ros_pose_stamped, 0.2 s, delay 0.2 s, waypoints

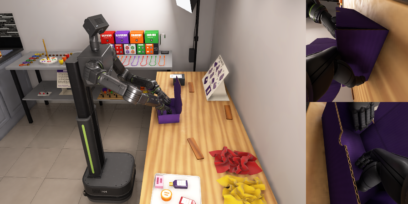R 526 -41 15, 7 -4 -100, 61 79 2, 41, tips 11 17 104, 17 70 105, 3 70 105, -10 71 102, -23 72 92. L 545 124 34, 70 8 -71, -18 98 -7, 23, tips 12 -21 104, 18 -57 105, 3 -57 105, -11 -58 102, -23 -60 91. Base. Camera 567 -1558 1037, -7 86 -51, 100 7 -3
right_pose: {position: {x: 0.5260, y: -0.0412, z: 0.0147}, orientation: {x: 0.322, y: 0.946, z: -0.006, w: 0.041}}
right_gripper: {position: 0.0407}
right_thumb: {thumb_x: 0.0111, thumb_y: 0.0169, thumb_z: 0.1036}
right_index: {index_x: 0.0172, index_y: 0.0701, index_z: 0.1050}
right_middle: {middle_x: 0.0034, middle_y: 0.0703, middle_z: 0.1054}
right_ring: {ring_x: -0.0101, ring_y: 0.0711, ring_z: 0.1021}
right_little: {little_x: -0.0227, little_y: 0.0724, little_z: 0.0922}
left_pose: {position: {x: 0.5446, y: 0.1239, z: 0.0343}, orientation: {x: -0.097, y: 0.919, z: 0.002, w: 0.381}}
left_gripper: {position: 0.0233}
left_thumb: {thumb_x: 0.0121, thumb_y: -0.0214, thumb_z: 0.1044}
left_index: {index_x: 0.0176, index_y: -0.0572, index_z: 0.1051}
left_middle: {middle_x: 0.0029, middle_y: -0.0573, middle_z: 0.1053}
left_ring: {ring_x: -0.0105, ring_y: -0.0581, ring_z: 0.1021}
left_little: {little_x: -0.0232, little_y: -0.0601, little_z: 0.0914}
base: {forward: 0.0000, left: 0.0000, turn_left: 0.000}

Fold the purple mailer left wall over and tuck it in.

right_pose: {position: {x: 0.5262, y: -0.0434, z: 0.0057}, orientation: {x: 0.323, y: 0.946, z: -0.006, w: 0.040}}
right_gripper: {position: 0.0481}
right_thumb: {thumb_x: 0.0126, thumb_y: 0.0094, thumb_z: 0.1047}
right_index: {index_x: 0.0177, index_y: 0.0694, index_z: 0.1052}
right_middle: {middle_x: 0.0034, middle_y: 0.0703, middle_z: 0.1053}
right_ring: {ring_x: -0.0101, ring_y: 0.0713, ring_z: 0.1022}
right_little: {little_x: -0.0226, little_y: 0.0724, little_z: 0.0922}
left_pose: {position: {x: 0.5468, y: 0.1277, z: 0.0182}, orientation: {x: -0.091, y: 0.916, z: -0.001, w: 0.391}}
left_gripper: {position: 0.0236}
left_thumb: {thumb_x: 0.0123, thumb_y: -0.0211, thumb_z: 0.1045}
left_index: {index_x: 0.0176, index_y: -0.0573, index_z: 0.1051}
left_middle: {middle_x: 0.0029, middle_y: -0.0574, middle_z: 0.1053}
left_ring: {ring_x: -0.0105, ring_y: -0.0582, ring_z: 0.1020}
left_little: {little_x: -0.0225, little_y: -0.0597, little_z: 0.0915}
base: {forward: 0.0000, left: 0.0001, turn_left: 0.001}
